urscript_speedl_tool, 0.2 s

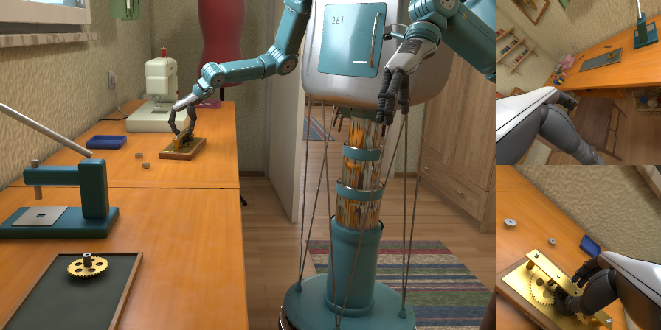R -217 342 1521, 0 100 0, -99 0 12, 27, tips 15 27 124, 24 69 125, 6 69 125. L 281 143 834, 0 100 0, 60 0 80, 96, tips 15 12 123, 21 -106 124, 4 -106 125. Base. Camera 413, 1 29 96, 100 -2 0

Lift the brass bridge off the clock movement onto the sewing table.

speedl(in_tool([0.000, 0.000, 0.004, 0.00, 0.00, 0.00]), a=5) # right
rq_move(173) # right
set_thumb([0.000, 0.007, 0.000]) # right
set_index([0.000, 0.000, 0.000]) # right
set_middle([0.000, 0.000, 0.000]) # right
speedl(in_tool([0.000, 0.000, 0.000, 0.00, 0.00, 0.00]), a=5) # left
rq_move(0) # left
set_thumb([0.000, 0.000, 0.000]) # left
set_index([0.000, 0.000, 0.000]) # left
set_middle([0.000, 0.000, 0.000]) # left
set_base([0.000, 0.000, 0.00])
